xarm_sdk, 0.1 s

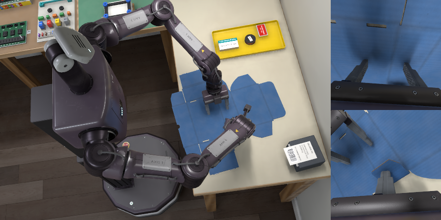R 554 -26 44, -5 42 -91, 90 -38 -23, 0. L 502 76 17, 4 -37 -93, 99 11 0, 80. Base. Camera 380 -557 1561, -7 40 -91, 98 -13 -14
right.set_servo_cartesian([554.1, -26.3, 43.7, -165.9, -20.8, 61.7])
right.set_gripper_position(0)
left.set_servo_cartesian([502.2, 75.9, 17.4, -180.0, 22.1, 96.5])
left.set_gripper_position(618)
base.move(0.0, 0.0, 0.0)

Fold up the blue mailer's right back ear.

right.set_servo_cartesian([554.1, -18.0, 29.7, -165.9, -21.0, 62.0])
right.set_gripper_position(2)
left.set_servo_cartesian([502.2, 76.0, 6.8, -180.1, 21.9, 96.5])
base.move(0.0, -0.1, 0.0)
